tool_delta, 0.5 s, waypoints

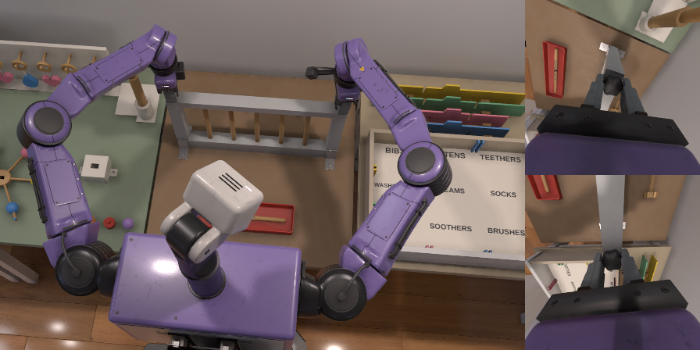R 198 1350 776, 0 100 0, -8 0 100, 32. L -245 1351 813, 0 100 0, -8 0 100, 32. Base. Camera 1648, -1 92 39, 100 1 0

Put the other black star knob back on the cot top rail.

R499500501500500650488 L500500501500500650488 B500500500
